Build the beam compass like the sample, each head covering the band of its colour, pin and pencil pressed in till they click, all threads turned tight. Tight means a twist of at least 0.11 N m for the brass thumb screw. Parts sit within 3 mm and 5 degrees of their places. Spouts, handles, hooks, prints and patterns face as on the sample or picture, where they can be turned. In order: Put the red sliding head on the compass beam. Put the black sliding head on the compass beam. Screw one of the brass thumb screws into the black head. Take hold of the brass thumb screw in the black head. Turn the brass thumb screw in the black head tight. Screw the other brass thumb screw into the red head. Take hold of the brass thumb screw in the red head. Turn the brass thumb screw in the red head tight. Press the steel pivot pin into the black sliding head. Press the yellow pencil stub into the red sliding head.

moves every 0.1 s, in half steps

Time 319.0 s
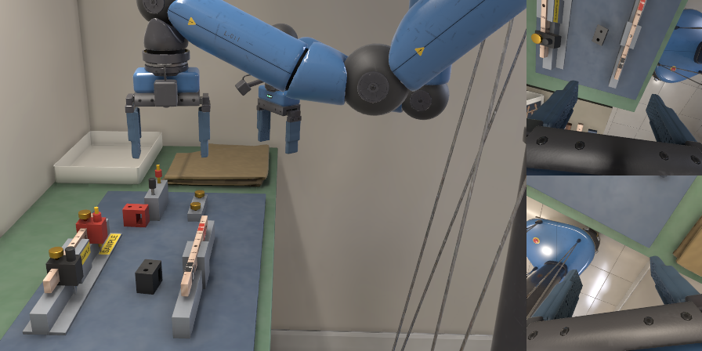C521 R508607570498600500441499581094e581571543 L465578469499600501600501509094e539544452

hold
B502499500
B508495500
B517490500
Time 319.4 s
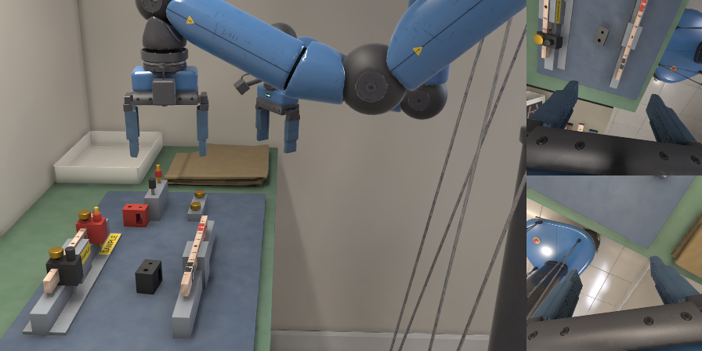C521 R507607571498600500441499581094e579571543 L463577469499600501600501509094e538544453

B524487500
B528485500
B529483500
B528484500
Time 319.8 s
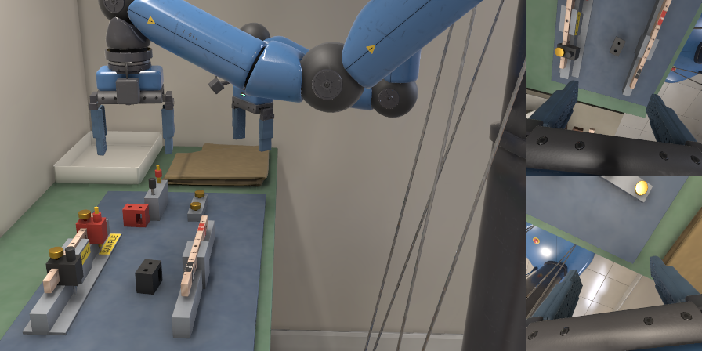C521 R492608575499600500441499581094e567571547 L448578474500600501600500509094e525544457

B523487500
B516491500
B508495500
hold
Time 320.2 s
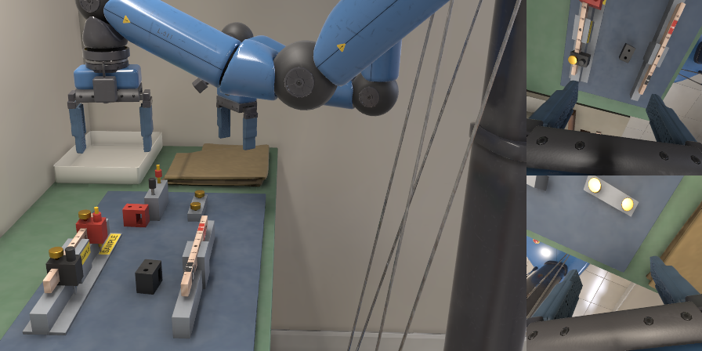C521 R485608577499600500441500581094e558571549 L441578476500600500600500509094e517544459

hold
hold
hold
hold
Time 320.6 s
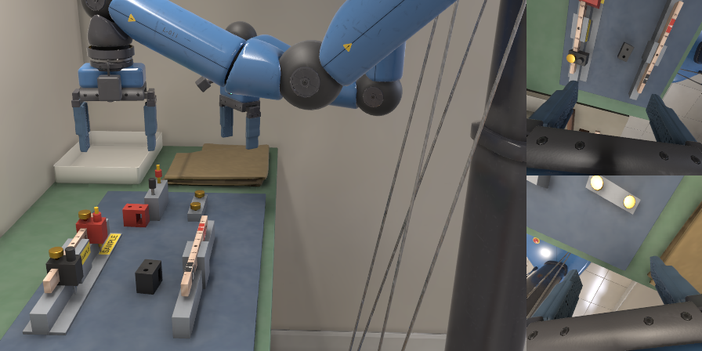C521 R486607577498600500441499581094e558571549 L443578475499600501600501509094e517544459

L496502501
hold
hold
hold
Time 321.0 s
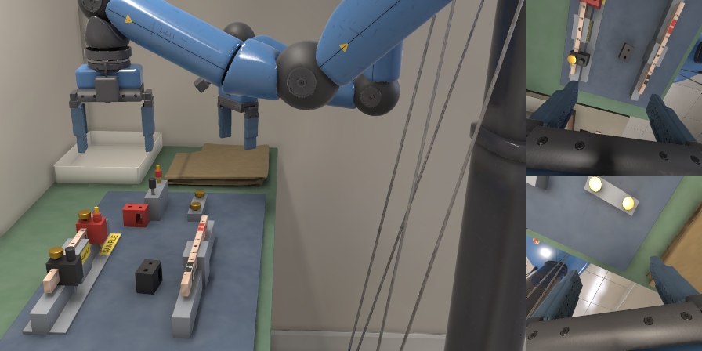C521 R485608577498600500441499581094e558571549 L442578476499600501600501509094e517544459

R494500496500490500462
R480502490500476500500
R463506483500456500500
R447510476502438499500
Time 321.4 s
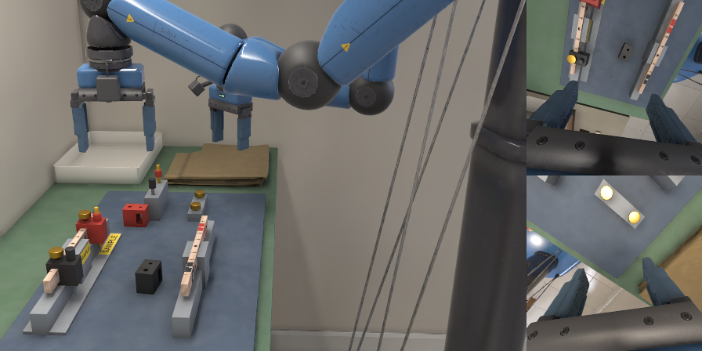C521 R480609574499600500423499564067e555571550 L442578476499600501600501509094e517544459

R435512469502424499500
R429512465500416500500
R429510465500414500500
R429510465501414502500
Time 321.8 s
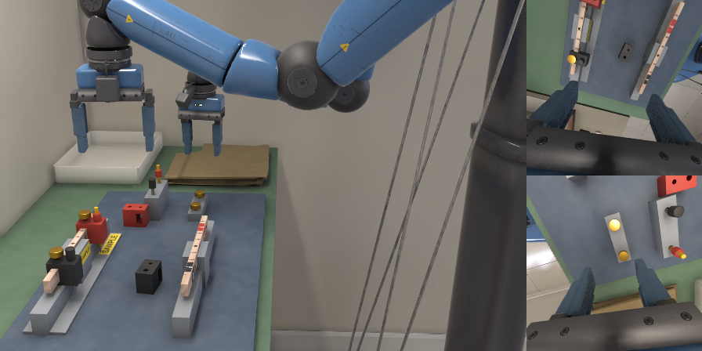C521 R464611566499600500400499505056e543570553 L442578476499600501600501509094e517544459

R429510465501412502500
R427510466500412500500
R427510466500414500500
R429510465500414500500
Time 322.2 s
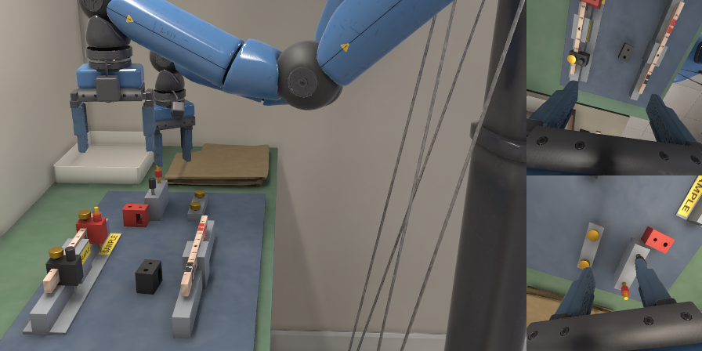C521 R448614558500600500418500443056e529567553 L442578476499600501600501509094e517544459

R429512465500412500500
R429512465500414500500
R429516465500414500500
R434522468501420502500
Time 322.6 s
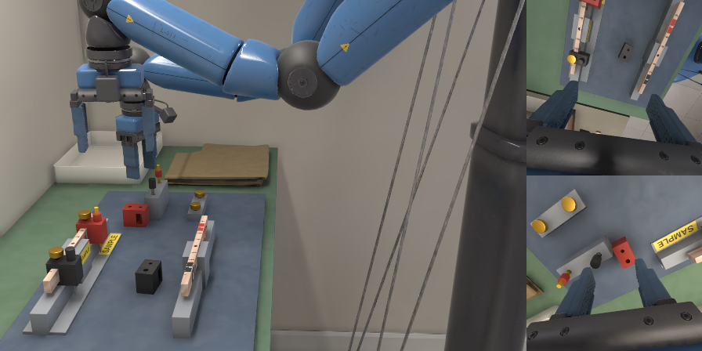C521 R433618550500600500470500405056e514561551 L442578476499600501600501509094e517544459

R452542478501442502500
R475560488500468500500
R490554495498486501500
R498534501
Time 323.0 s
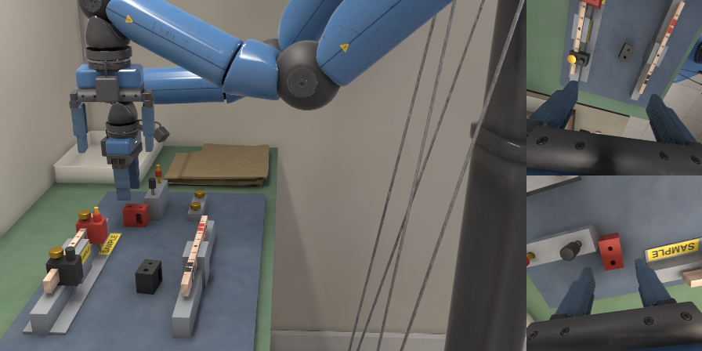C521 R427629548500600500492500400056e506556549 L442578475499600501600501509094e517544459

R501516502
hold
hold
hold
R503512501
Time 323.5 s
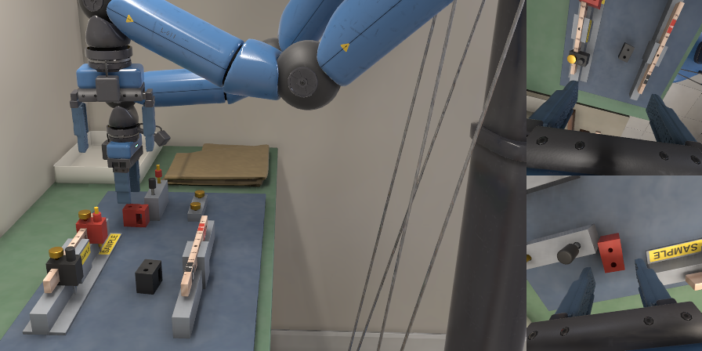C521 R427630548500600500492500400056e506556549 L442578475499600501600501509094e517544459

R503526501
R500534500
R498536501
R500532500
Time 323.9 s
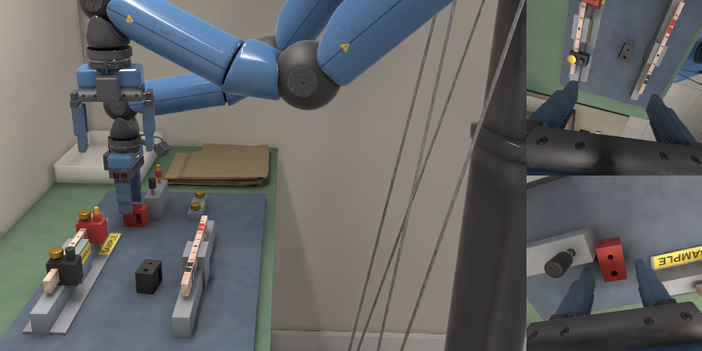C521 R427637548500600500492500400056e504555549 L442578476499600501600501509094e517544459

R500524500
R500514500
hold
hold
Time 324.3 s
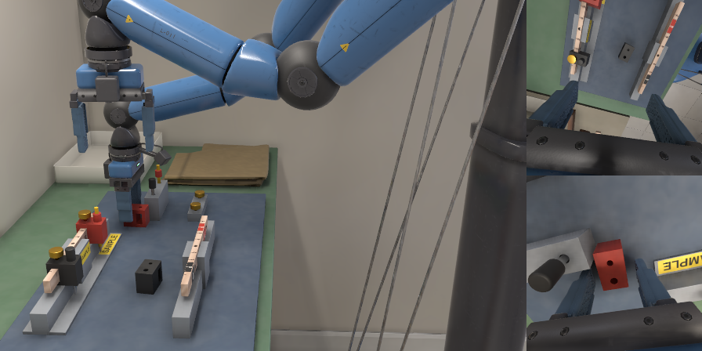C521 R427641548500600500492500400056e502554549 L442578476499600501600501509094e517544459

R502498499500500500460
R502498499500500500460
R500500500500500500460
R500500500
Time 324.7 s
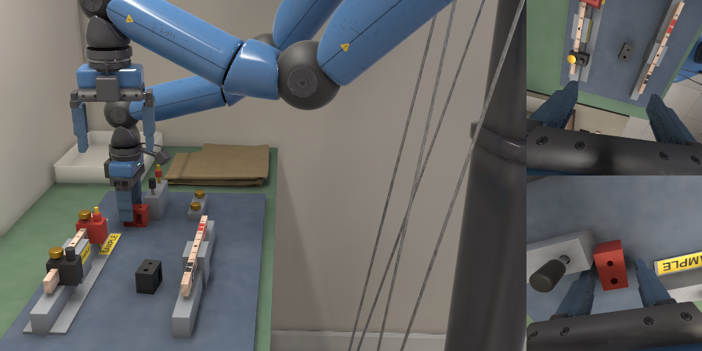C521 R427640548500600500492500400052e502554549 L442578476499600501600501509094e517544459

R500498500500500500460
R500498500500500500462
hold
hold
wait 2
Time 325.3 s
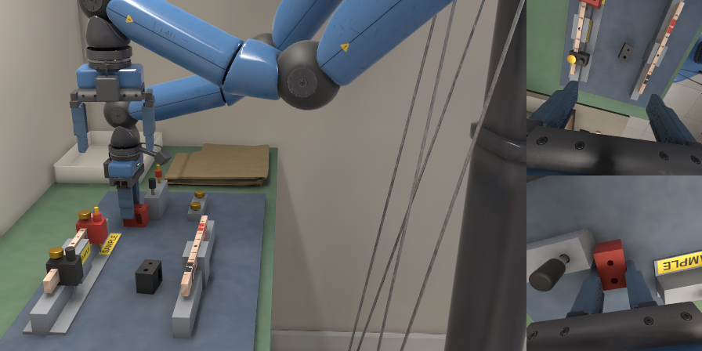C521 R427640548500600500492500400032e502554549 L442578476499600501600501509094e517544459

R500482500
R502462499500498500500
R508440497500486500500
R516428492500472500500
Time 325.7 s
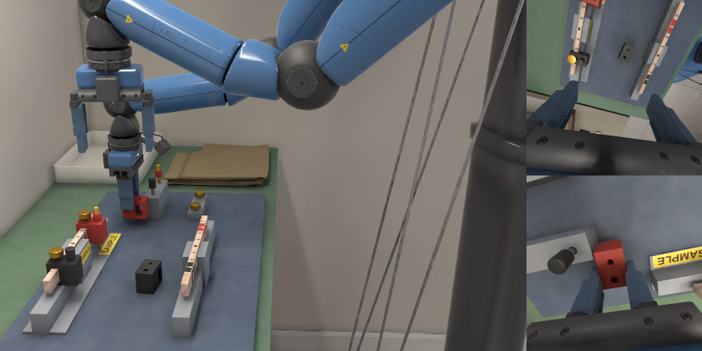C521 R428633548500600500496500400032e506556549 L442578476499600501600500509094e517544459

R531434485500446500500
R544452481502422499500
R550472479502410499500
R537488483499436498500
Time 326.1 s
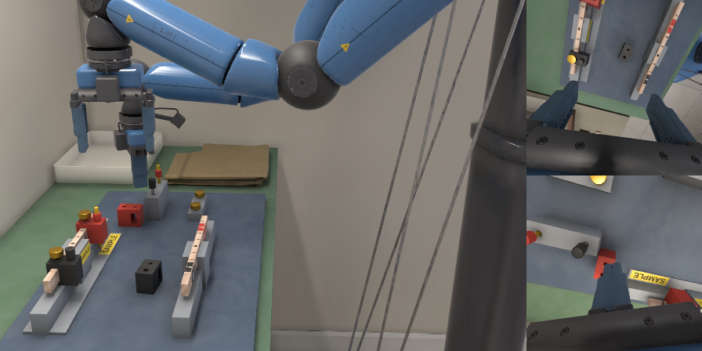C521 R436622544499600500547501412000e516562548 L442578476499600501600501509094e517544459

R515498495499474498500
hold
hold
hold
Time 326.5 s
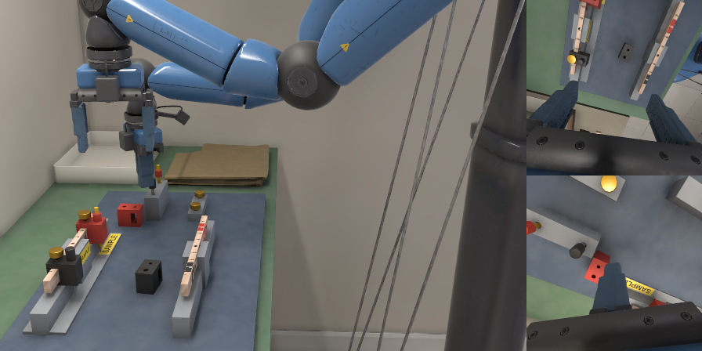C521 R438621543500600500557500418000e518563548 L442578476499600501600501509094e517544459

hold
R498502501500490500540
R492508503500478500540
R482514508500458500540
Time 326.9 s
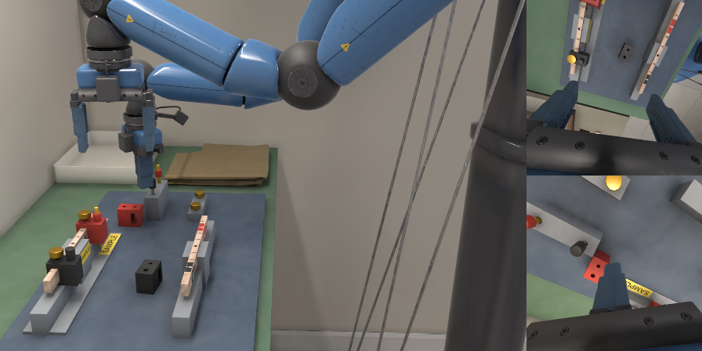C521 R437622544500600500563500423000e517562548 L442578475499600501600501509094e517544459

R474522511500440500540
R470528512500430500540
R468528511500426500540
R472524510500432500540
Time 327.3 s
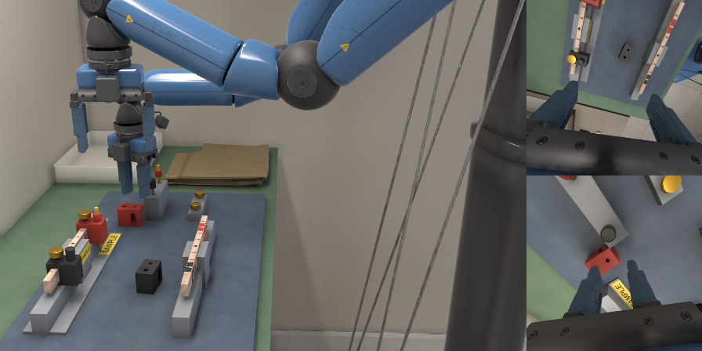C521 R431628546501600500593499463043e510558549 L442578476499600501600501509094e517544459

R478518510501444502531
R485512507499460503500
R491506505498476501500
R497504503500490500500
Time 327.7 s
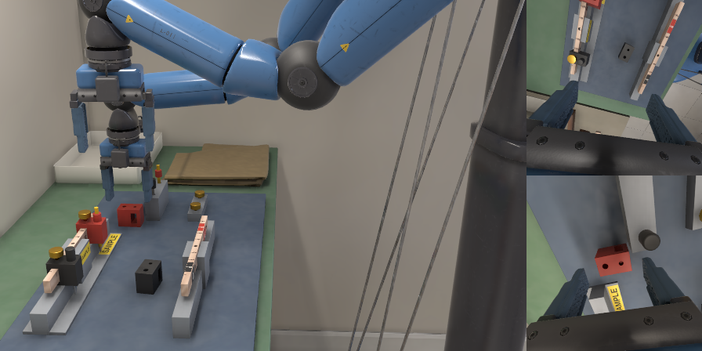C521 R427631548500600499600500494074e505556549 L442578475499600501600501509094e517544459

R500500500
hold
hold
R500512500
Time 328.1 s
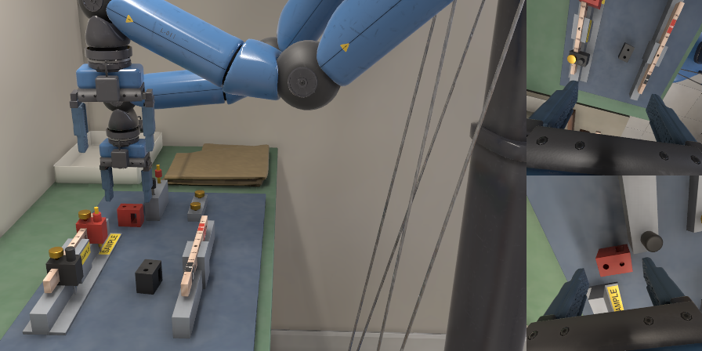C521 R427631548500600500600500495074e505556549 L442578476499600501600501509094e517544459

R502524499
R502532499
R500538500
R500534500
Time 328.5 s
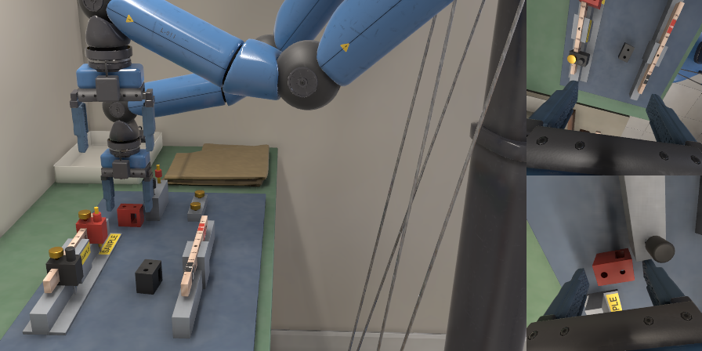C521 R427638548500600500600500495074e503554549 L442578476499600501600501509094e517544459

R502524499
R502512499
hold
hold
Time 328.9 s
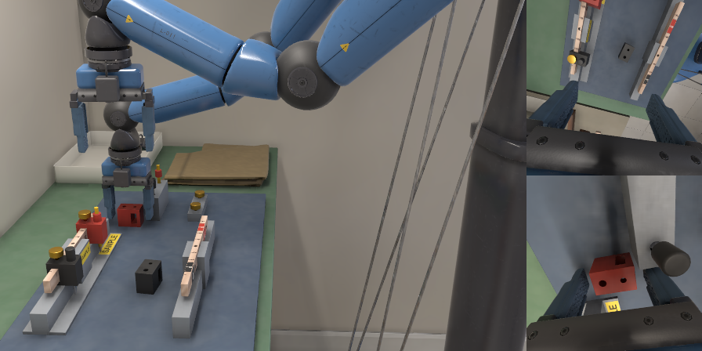C521 R427642547500600500600500495074e501553549 L442578476499600501600501509094e517544459

R500498500500500500460
R500500500500500500460
R500500500500500500460
R502500499500500500460
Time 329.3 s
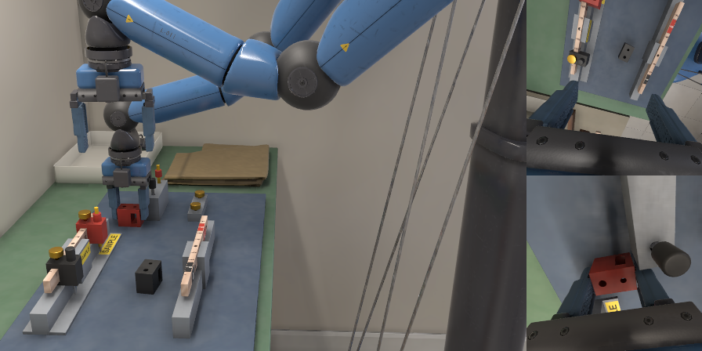C521 R427642547500600500600500495050e501553549 L442578476499600501600501509094e517544459

R502498499500500500460
R502498499500500500490
R500498500500500500490
R500500500500500500490
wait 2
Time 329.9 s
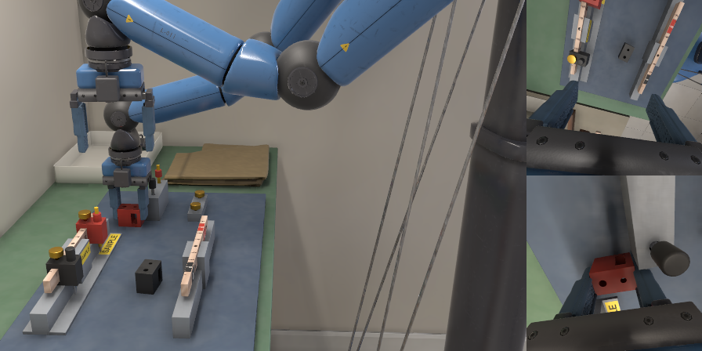C521 R427642547500600500600500495050e501553549 L442578476499600501600501509094e517544459

hold
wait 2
R500482500
R500462500
R504442499500506500500
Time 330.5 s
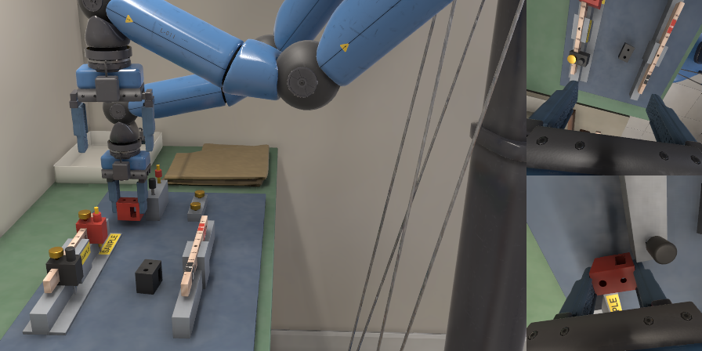C521 R427636547500600500600500494050e503554549 L442578476499600501600501509094e517544459

R509432497500516500500
R526444489500544500500
R540462482500574500500
R547478478500588500500
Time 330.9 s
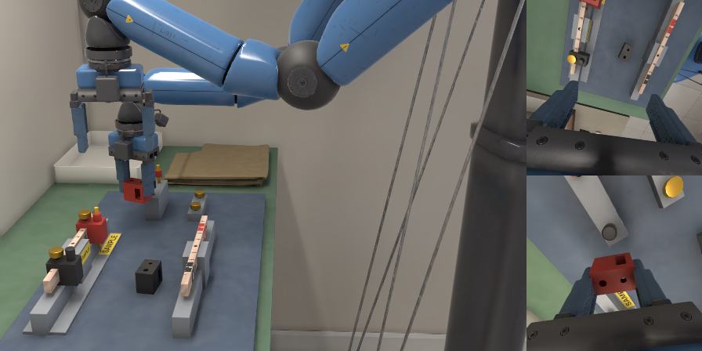C521 R433625545499600500589501455050e512560549 L442578476499600501600501509094e517544459

R547488478499590498500
R548494479499592498500
R548498479500592500500
R547500478500592500500
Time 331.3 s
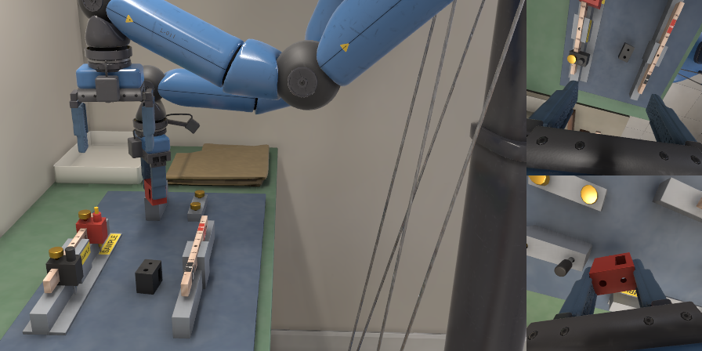C521 R444624540499600500540501408050e523565547 L442578476499600501600501509094e517544459

R547500478500592500500
R548500479500592500500
R548500479500592500500
R548500479498592501500
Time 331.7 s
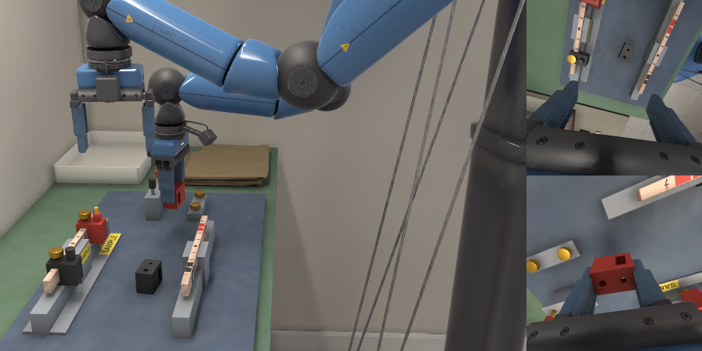C521 R454624536499600501472501404050e533568547 L442578476499600501600501509094e517544459

R548500479498592501500
R548500479500592500500
R547502478500590500500
R547504478498592501500
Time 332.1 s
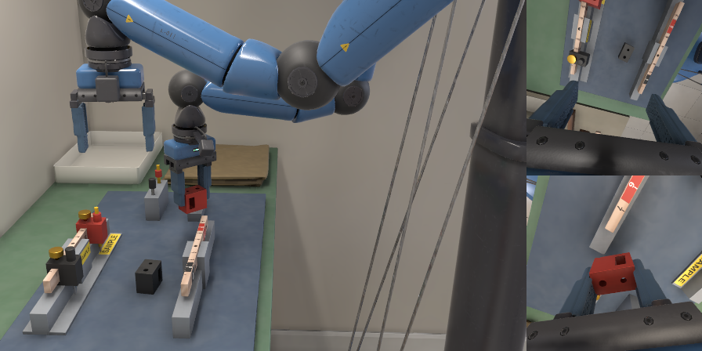C521 R465625531499600501417500444050e542570548 L442578476499600501600501509094e517544459

R546508480498590501500
R542516481500580500500
R535522484500568500500
R522524490498544501500
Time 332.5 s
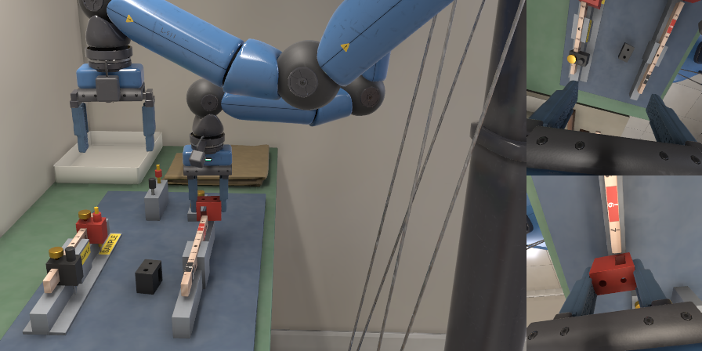C521 R474629527499600501400499497050e550571549 L442578476499600501600501509094e517544459

R511524496498522501500
R504514499
hold
hold
hold
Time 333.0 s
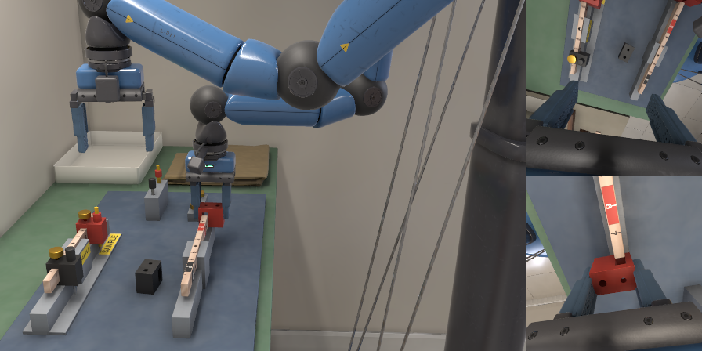C521 R474631527499600500400499503050e552571549 L442578476499600501600501509094e517544459

R501502497
R501504496
R500502494
R499502492
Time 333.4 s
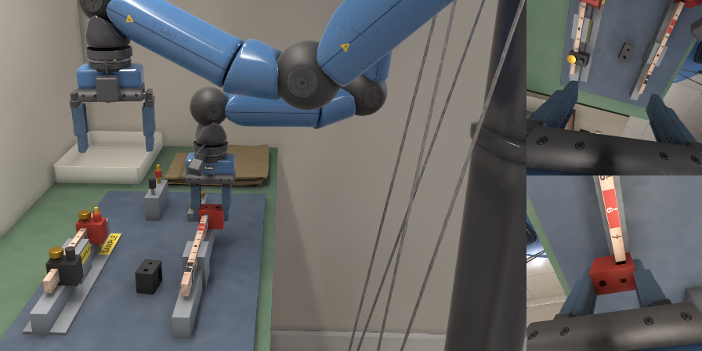C521 R474632526499600500400499503050e551571549 L442578476499600501600501509094e517544459

R499500490
R499500490
R499500490
R499500492
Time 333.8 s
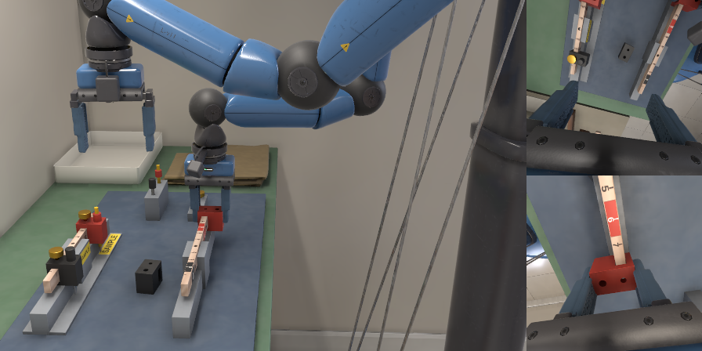C521 R474632524499600500400499503050e550571549 L442578476499600501600501509094e517544459

R500500494
hold
hold
hold
R500500487
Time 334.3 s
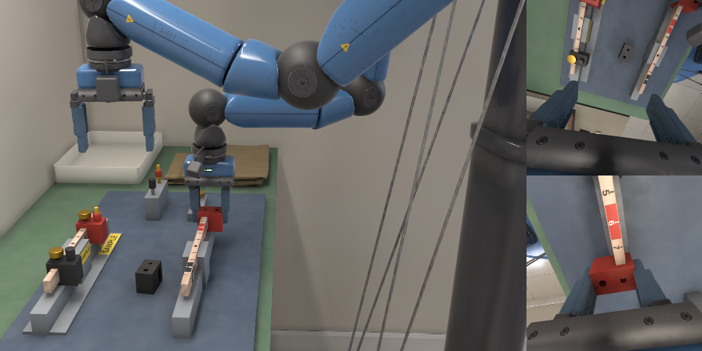C521 R474632523499600500400499503050e550571549 L442578476499600501600501509094e517544459

R500500475
R499500465
R498500458
R498500456
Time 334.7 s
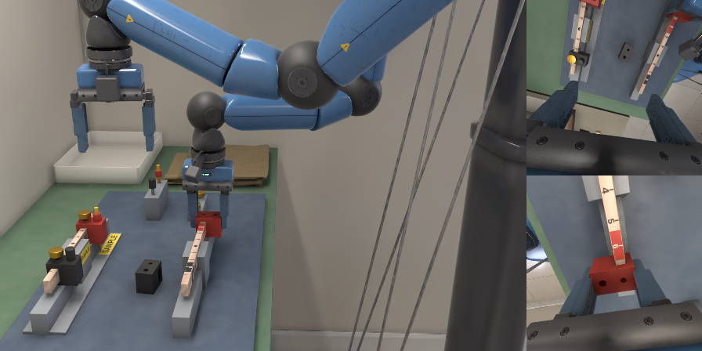C521 R474632516499600500400499502050e548570547 L442578476499600501600501509094e517544459

R498500458499500498500
R499502465
R499502473500500500512
R501502485
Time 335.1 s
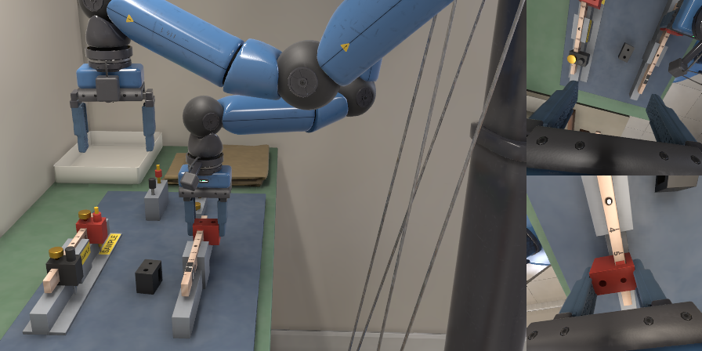C521 R474632509500600501400500503050e545570545 L442578476499600501600501509094e517544459

hold
hold
hold
hold
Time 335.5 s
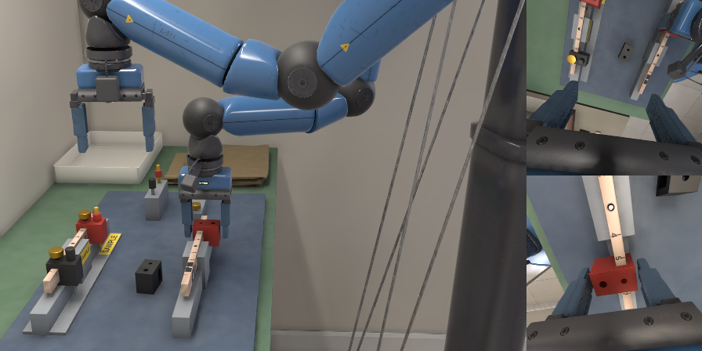C521 R474632508500600500400500502062e545570545 L442578475499600501600501509094e517544459

hold
hold
R501492502 L510504492499498503500
R500486500 L523510480499494504500
R500474500 L540520463498490507500
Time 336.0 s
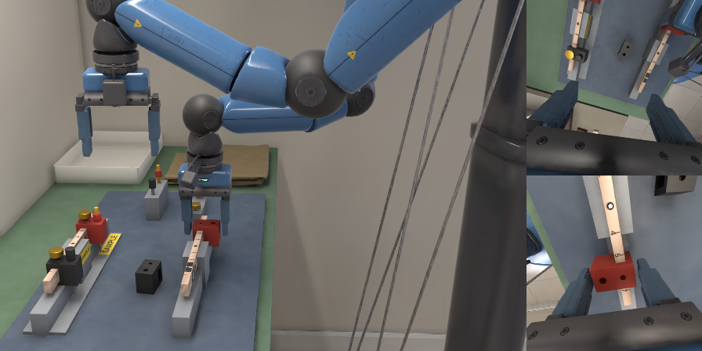C521 R474630508500600500400500503062e545570545 L445579473497600500599503512094e520547458

R499464498500500500512 L556528447498488511500
R496462495501492502500 L564532440498486513500
R490462489501482504500 L567534437498484513500
R480470479503468508500 L569534436498484513500
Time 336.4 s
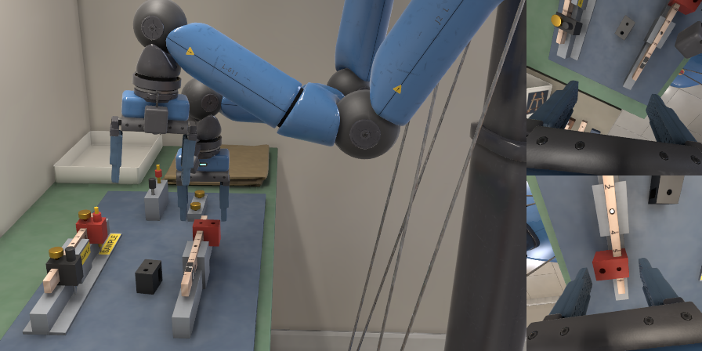C521 R472622506497600501400498493072e544570544 L460587460487599498596513523094e537560452

R472482474505456509500 L569536436500484513500
R469488470506450511500 L567536437500484513500
R469490470506448511500 L567536437498484513500
R468492469508450512500 L567534437498484513500
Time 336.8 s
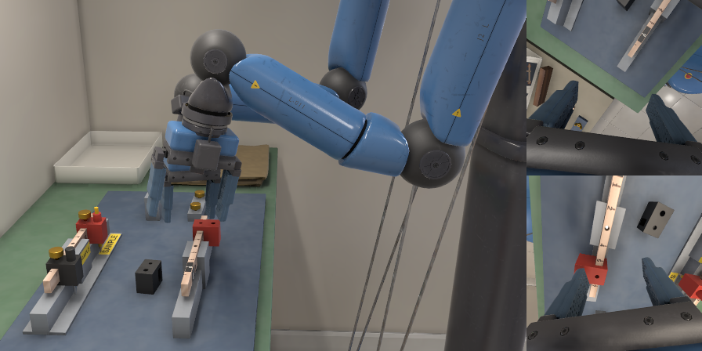C521 R465619500489599503411491456074e540569541 L475594446477597495591523535094e559568446

R471494470508450512500 L567534437500484513500
R469498470508450512500 L569534436500484513500
R469504470510450509500 L568532439500484513500
R468510469511450509500 L561530443502486512500
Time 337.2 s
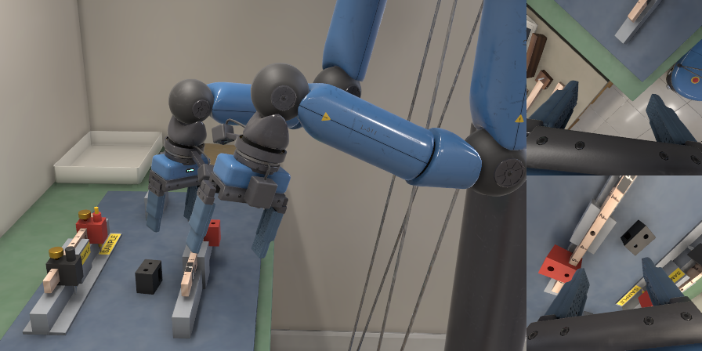C521 R458620493480598504435489425074e536568537 L490602432468595493583532545094e582571446

R469516470514450510500 L551526451502488512500
R469522472514454510500 L535518467501492508500
R472526474513458508500 L521512480499496504500
R477526476511462507500 L509506490
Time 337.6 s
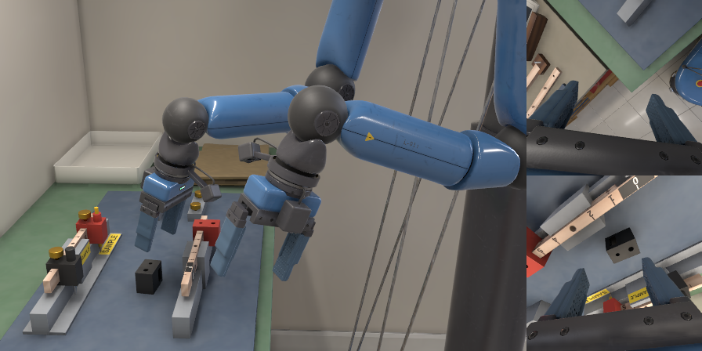C521 R452625486471596506465495407074e532566533 L497605426463593492579536550094e594570449

R481524481511468507500
R485520486508476506500
R488516489506482504500
R493510492503488503500
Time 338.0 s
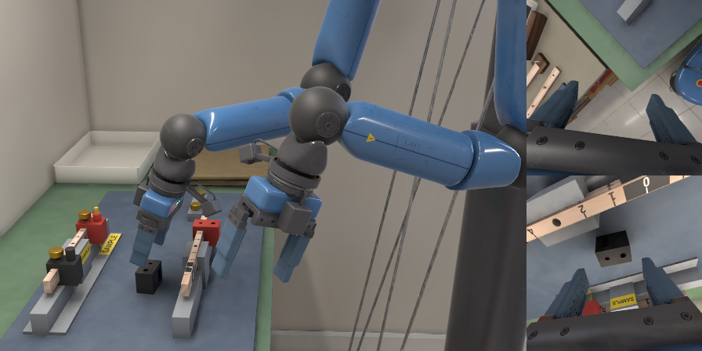C521 R449629484467594506482500402074e530565530 L497605425463593492579536550094e594570449

R496506495503494501500
hold
hold
hold
R500510500
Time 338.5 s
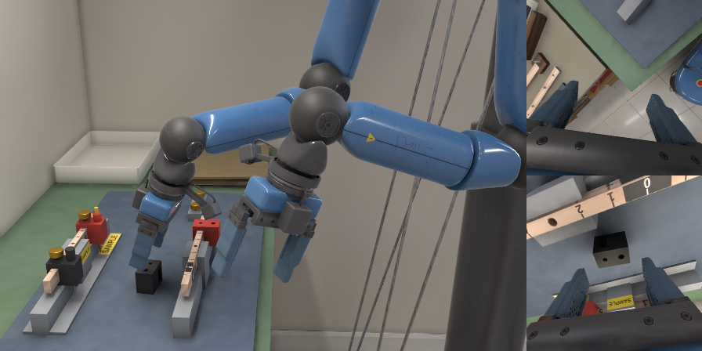C521 R449630483467594506483500401074e530565530 L497605426464593492579536550094e594570449

R501524502
R501534502500498500500
R500538500
R500532500
